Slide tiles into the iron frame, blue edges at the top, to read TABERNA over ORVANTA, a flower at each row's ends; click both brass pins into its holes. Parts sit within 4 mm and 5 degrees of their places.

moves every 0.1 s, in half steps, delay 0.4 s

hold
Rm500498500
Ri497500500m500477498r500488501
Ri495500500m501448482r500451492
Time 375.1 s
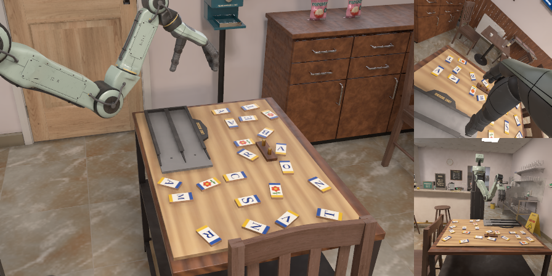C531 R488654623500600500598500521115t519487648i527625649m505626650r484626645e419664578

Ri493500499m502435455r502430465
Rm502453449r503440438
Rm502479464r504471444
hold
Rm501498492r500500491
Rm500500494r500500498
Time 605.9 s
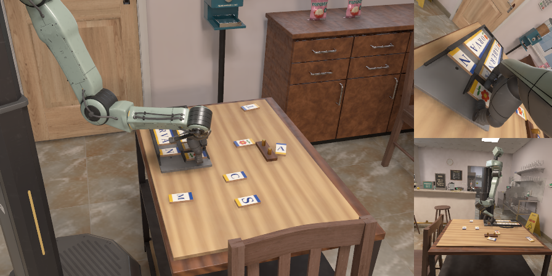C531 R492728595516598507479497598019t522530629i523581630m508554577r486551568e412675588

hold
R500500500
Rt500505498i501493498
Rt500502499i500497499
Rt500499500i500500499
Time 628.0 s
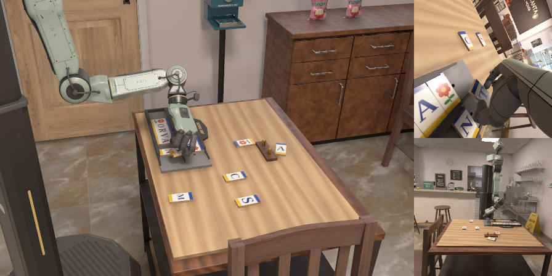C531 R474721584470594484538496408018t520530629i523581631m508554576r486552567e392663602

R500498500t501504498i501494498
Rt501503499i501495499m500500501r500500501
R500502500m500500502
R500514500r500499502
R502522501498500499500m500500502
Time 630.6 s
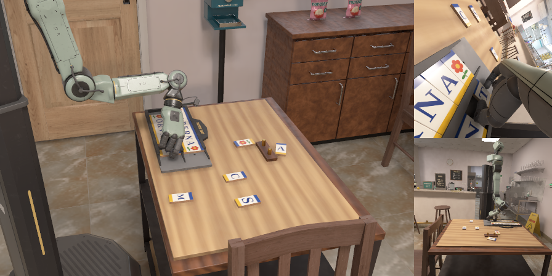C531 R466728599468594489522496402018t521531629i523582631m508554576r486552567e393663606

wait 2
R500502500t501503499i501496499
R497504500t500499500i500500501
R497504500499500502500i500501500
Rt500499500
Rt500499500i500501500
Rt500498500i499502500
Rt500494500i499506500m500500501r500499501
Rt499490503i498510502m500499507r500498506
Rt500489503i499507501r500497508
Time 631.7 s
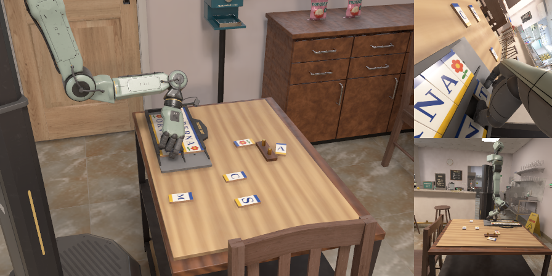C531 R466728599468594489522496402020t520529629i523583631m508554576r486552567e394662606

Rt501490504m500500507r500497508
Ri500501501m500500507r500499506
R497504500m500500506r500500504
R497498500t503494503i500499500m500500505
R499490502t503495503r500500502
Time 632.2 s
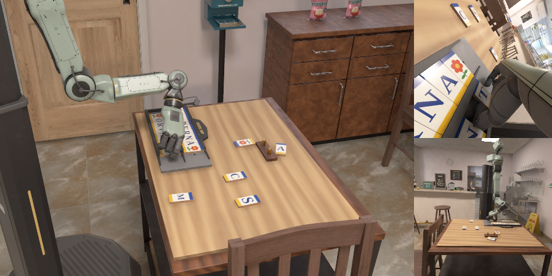C531 R466728599468594489522496402031t519522630i521592632m508553582r486549574e393662606

R499482502t503497502r500500501
R499478502t501502499
R503472500500496500500t499505498
R512462501500492500500
R523454502499482502500t499503498
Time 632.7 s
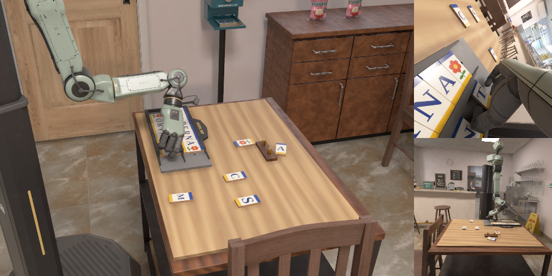C531 R466726599468594489522496402037t522516633i521591632m508553589r486548579e393663606

R538454505499470502500
R554460507500458503500
R567466506500448503500
R573470508499442502500
R574472507500440500500
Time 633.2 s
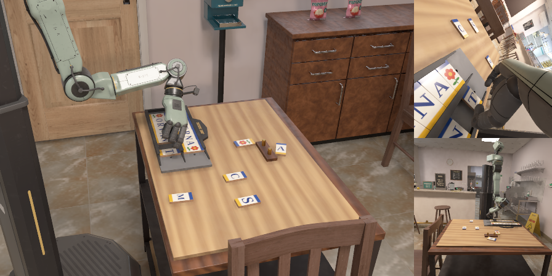C531 R471715599469594484535496407032t521521631i521591632m508553589r486548580e393663606

R574474507500440500500
R576474508500440500500
R575472509500438500500
R576472508500440500500
R576472508500440500500
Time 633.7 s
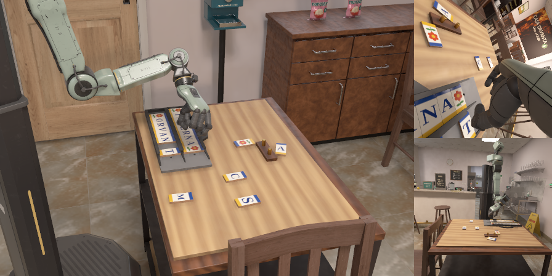C531 R489707601478593471575497434032t521521630i521591632m508553589r486548580e395662606

R576472508498440499500
R576472508498440499500
R573474508500438500500
R574474507501438498500
R574472507501440498500
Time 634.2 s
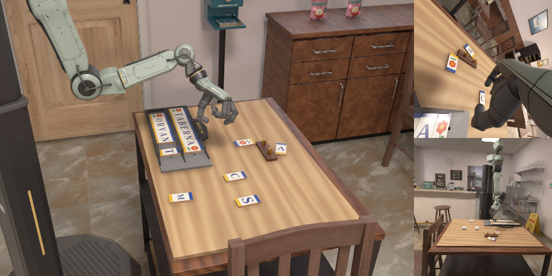C531 R511699603495592462599499486032t521521630i521591632m508553589r486548580e400661605

R576472508500440500500
R576472508500440500500
R576472508501440498500
R576472508501440498500
R571474507501442498500
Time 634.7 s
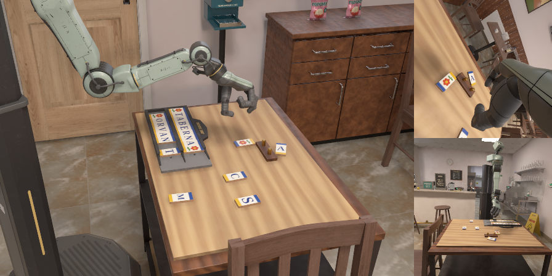C531 R532691605517592464590500543032t521521630i521591632m508553589r486548580e412658603

R564476507500446500500
R560478506500450500500
R554478507501456498500
R546480504501464498500
R532486503500472500500
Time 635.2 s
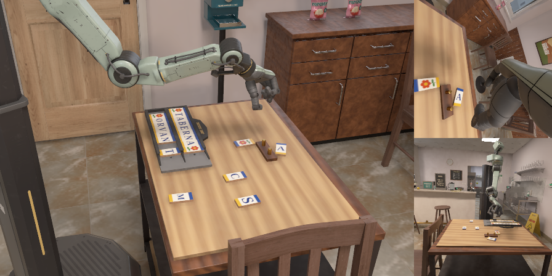C531 R555683608536591478549501587032t521521630i521591632m508553589r486548580e439643596

R520490502500482500500
R512494501501490498500
hold
hold
hold
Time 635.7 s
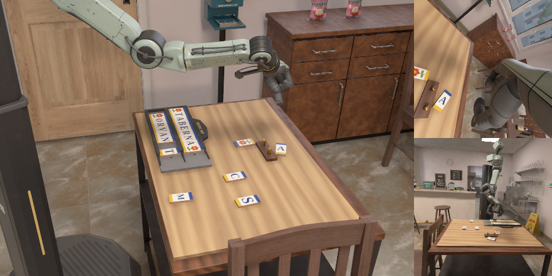C531 R567679610541591490520501598032t521521630i521591632m508553589r486548580e456625592

hold
R499506502e500506500
R499518502e500516500
R500530500e500528500
R500540500e501536498
R500548500e500538500
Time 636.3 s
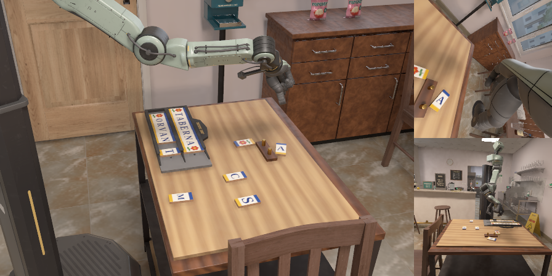C531 R567679610542590492518501598032t521521630i521591632m508553589r486548580e457625592

R500544500e500538500
R500536500e500538500
R498536499e500538500
R498536499e500536500
R500534500e500536500
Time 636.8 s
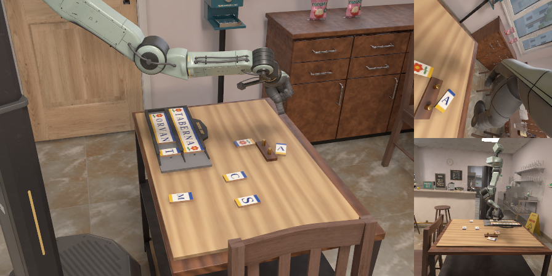C531 R567690610542590492518501598032t521521630i521591632m508553589r486548580e457634592

R500536500e502536501
R500536500e502536501
R500534500e502536501
R500534500e500538500
R499536502e500538500
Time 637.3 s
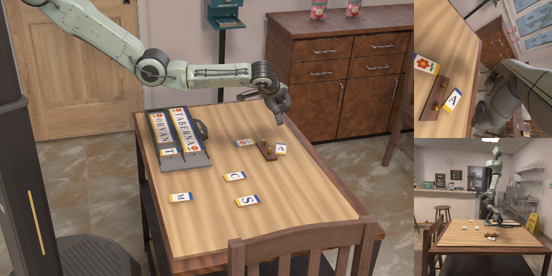C531 R567699610542590491518501598032t521521630i521591632m508553589r486548580e457642592

R499536502e500536500
R500534500e500534500
R500534500e501536498
R500526500e500538500
R500512500e500526500
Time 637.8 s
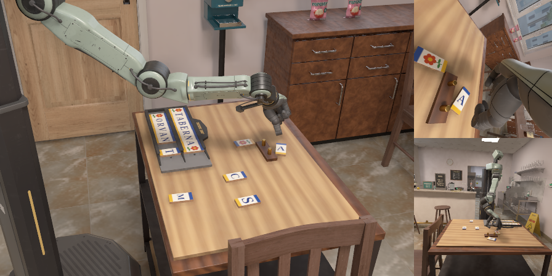C531 R567711610542590491518501598032t521521630i521591632m508553589r486548580e457655592

Re500510500
hold
hold
hold
R500510500t499498504i499502504
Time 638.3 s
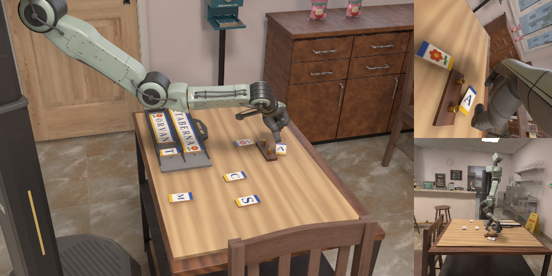C531 R567716610542590491518501598032t521521630i521591632m508553589r486548580e457662592

R498518499502502501500t498495509i498505509
R500520497t498492514i498507514
R501520498t499492514i499505513
R500522500t502492509i500509508
R500526500t502492504i500508503
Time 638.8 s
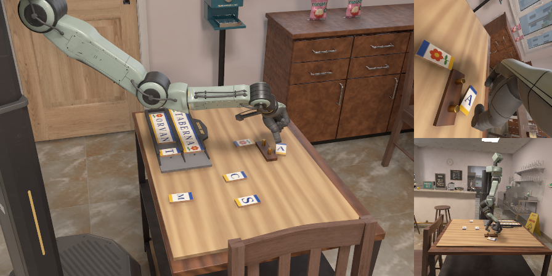C531 R567718610542591492519500598035t520519634i520594637m508553589r486548580e457662592

R500526500t500494501
R500522500
R500518500t499498500
R500514500
hold
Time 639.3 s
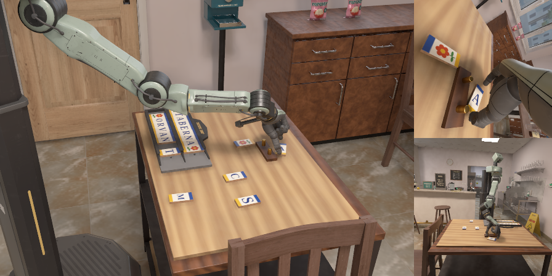C531 R567724609541591492519500598053t521507649i519606650m508553589r486548580e457661591

R497506500
hold
Rt501500500i501501501
Rt501502500i501497501
Rt501505500i501494500
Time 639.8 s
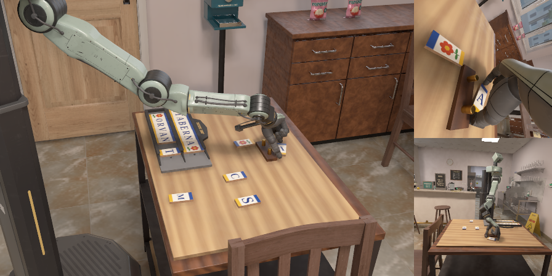C531 R567727609542591492519500598057t519504649i519607650m508553589r486548580e458661592

Ri501497500
Rt501505500i501496500
Rt501505499i501495497
Rt501505498i501496498
Rt501506501i501495501m500500499r500500499
Rt502511501i501492501m500500496r500500497
Rt502512500i501489500r500500496
R500506500499500502500m500500496
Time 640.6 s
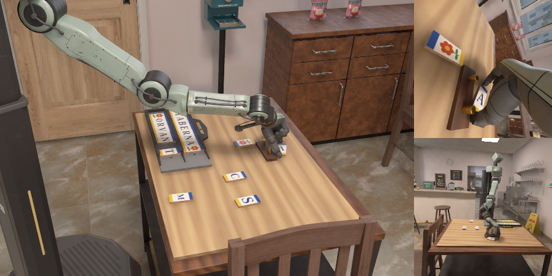C531 R567727609542591492519500598050t518508648i519602648m508553589r486548580e458661591

Rm500500496r500500497
Rm500500496r500500497
R500506503t501511500m500500496r500500497
R501506513m500500496r500501497
R501506523r500501497
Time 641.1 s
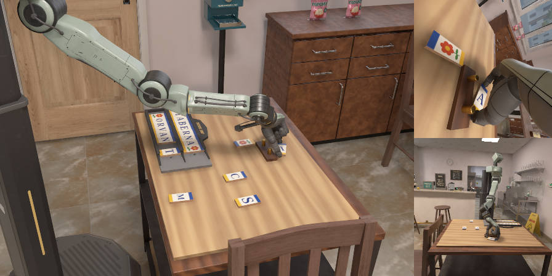C531 R567727609541591492519500598046t519511648i519599649m508553585r486548576e458661591

R501506530m500500497r500501497
R501506533m500501497r500501497
R501506533
R499506532
R499506532m500500499r500502499
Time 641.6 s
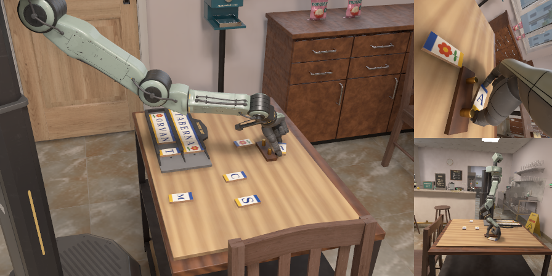C531 R568727612541591491519500598046t518511648i519599649m508553579r486549571e458661593

R501506533
R501504533
R499506529
R499506519
hold
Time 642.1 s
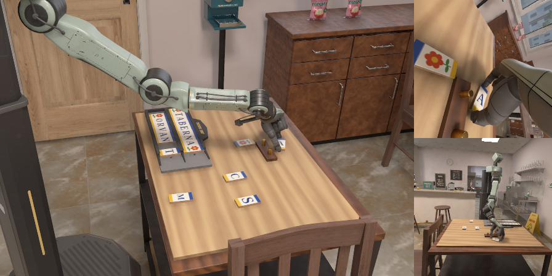C531 R568727620541591491519500598047t518511648i519599649m508554576r486551568e458660597

hold
hold
R500500500500500500500
hold
hold
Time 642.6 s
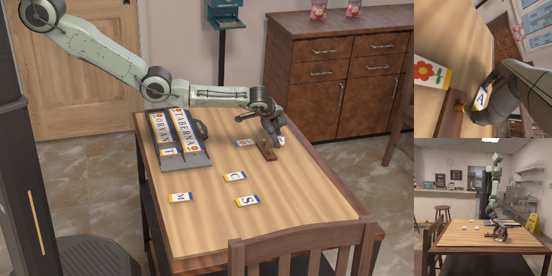C531 R568727625542591491519501598046t518511648i519599649m508554576r486552568e459660599

hold
R500500500
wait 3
Rt501508500i501494500
R499502502t500502500i500498500
R498504503t500499500i500500501
Ri500501501
R499504502
Rt500500501i500502501
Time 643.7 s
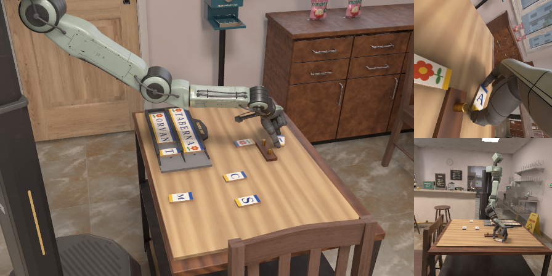C531 R568727625542591491519501598046t518511648i520599649m508554576r486552568e458661599

Rt500497501i500504501
Rt501495500i500508500m500499505r500498504
R500506500499500502500i501509500m500498508r500499506
Rt501498500i501509500m500498509r500499506
R499504502t501500500i502507500m500500507r500499506
R499502502m500501506r500498505
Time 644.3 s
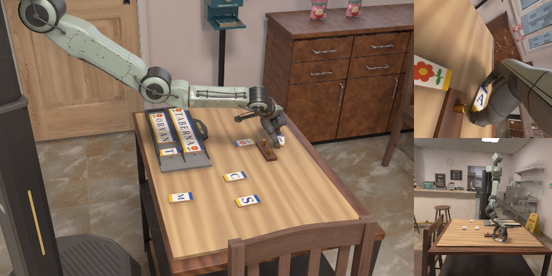C531 R568727625542590492519500598051t518507649i519601650m508554576r486552568e458661599

R500498503t501502500i501502500r500498505
R500486500t500506500i500495500m500500501r500499502
R500474500t500510501i500490501m500500496r500500497
R501464498t500510501i500488501
R500464500t500495500i499501500m500500502r500500502
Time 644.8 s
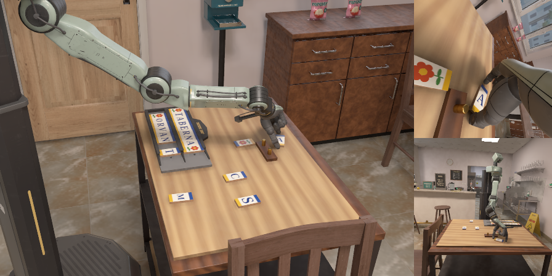C531 R568727625541591492519500598058t519505649i520612650m508553588r486549578e458661599

R500478500
Ri500506499
hold
hold
R501500498500506503500t500502500i500499500
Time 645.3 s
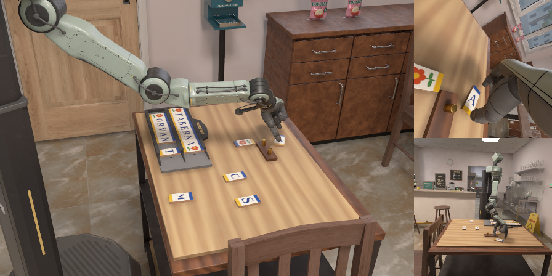C531 R568719625541591491519501598052t519508649i519606651m508552588r487548579e458662599

R503500500502516504500t500505500i500496500
R503500500504530508500t501507498i500492497
R503500500505544511500t501509492i500490491
R506498499506550512500t501511484i501490486
R506498499506552512500t501509484i500496492
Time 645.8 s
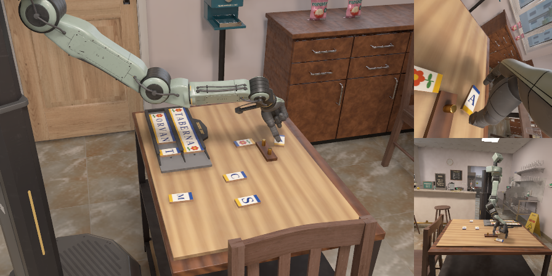C531 R568719625539591490523501597055t519505649i520607650m508552589r486549580e458661599

R505500496509554511500i501497492
R504502498510554510500i501499496
R504500498511554508500i501498496
R504500498511556508500i500499498
R504500498513556507500
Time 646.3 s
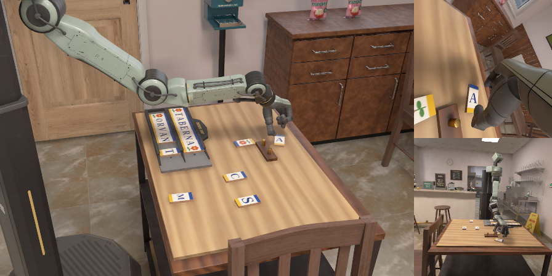C531 R569719624521596482566500575033t521521632i520593637m508552589r486549580e455665604

R504498498514554505500
R502500497513554502500
R502502497513554502500
R501506498514552501500
R504508498513548499500
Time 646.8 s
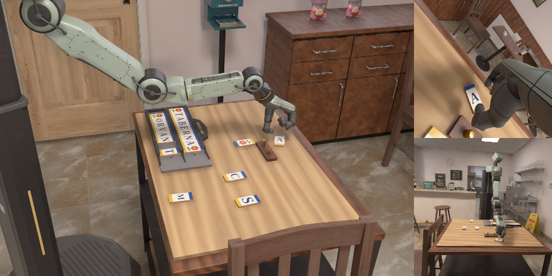C531 R569720623506599486593499536031t521522631i521591633m508552589r486549580e454666607

R503508500508536499500
R502504501504522498500
R500504500503510500500
hold
hold
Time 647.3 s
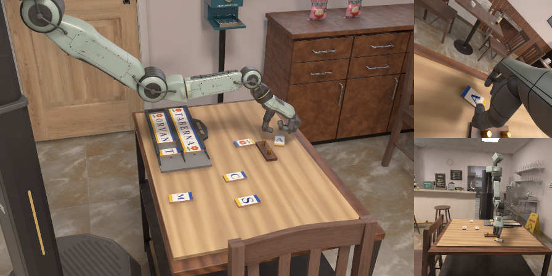C531 R570721623501600498599499488031t521522631i521591632m508552589r486549580e454666610

hold
R499520502498500499500
R500540503
R502546501
R503534500
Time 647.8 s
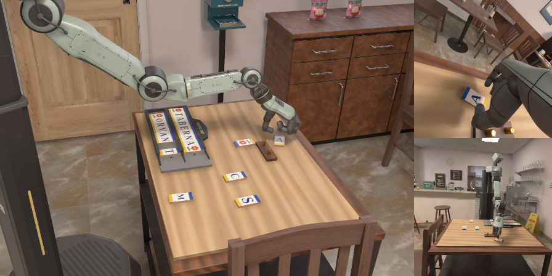C531 R570722623501600500598499481031t521522631i521591632m508552589r486549580e454665611

R498526499
R497518500
R497512500
hold
R498512499
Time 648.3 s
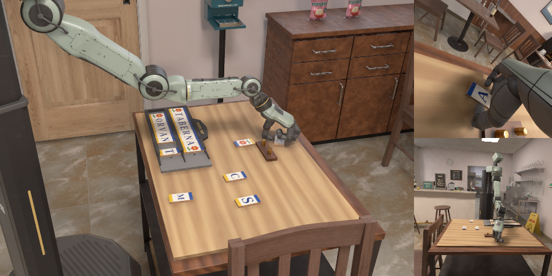C531 R571731623502600499598498481031t521522631i521591632m508552589r486549580e454664612

hold
Rt501501499i500498499
Rt501504499i501495499
Ri501495499
R497510500t501504500
Ri501495500
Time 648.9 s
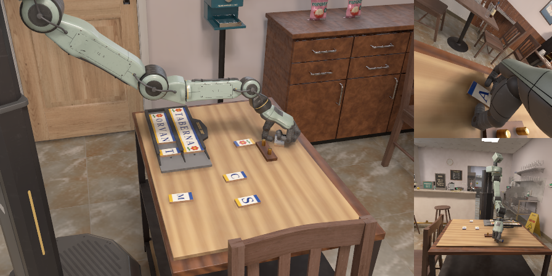C531 R571732623502600500598498481031t521522630i521591632m508552589r486549580e455664612

Rt501503500i501495500
Rt500504500i500495500
Rt500504500i500495500
Rt500502500i500495500
Ri500498500r500500499
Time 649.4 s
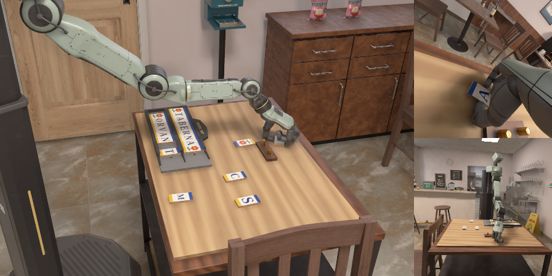C531 R571732623502600500598498481023t522526629i523585630m508552589r486549580e455664612

Rt501504499i501496499m500500497r500500496
Rt501506498i501494497m500499496
R497506500r500500496
R497496500t500507498i501492497m500500496r500500497
R498484499i501492498m500500496r500500497
R500472500m500500496r500500497
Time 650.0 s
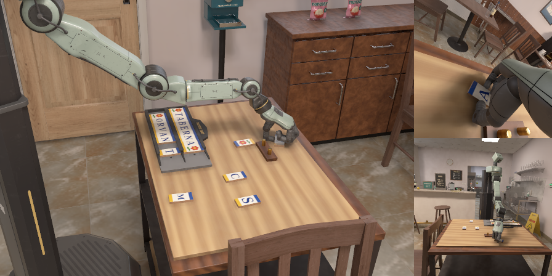C531 R571732623502600500598498481019t522529628i523581630m508552588r486549578e455664612

R500466500m500500496r500501497
R499478502
Rm500500496r500501497
hold
Rm500501497r500501497
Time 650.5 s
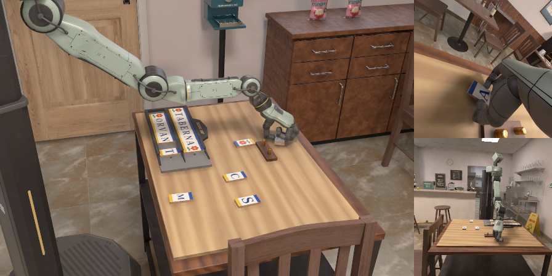C531 R570729623502600499598498481017t522530629i523581630m508552582r487549573e454665611

R500496500
R500488500e500492500
R500474500e500476500
R500458500e498464499
R498450499e497462500
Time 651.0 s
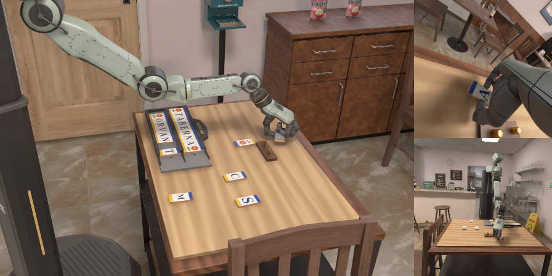C531 R570726623502600499598498481018t522530629i523581630m508553577r486550568e454665612

R498456499e497462500
R500462500e500462500
R502468501e500462500
R500482500e500468500
hold
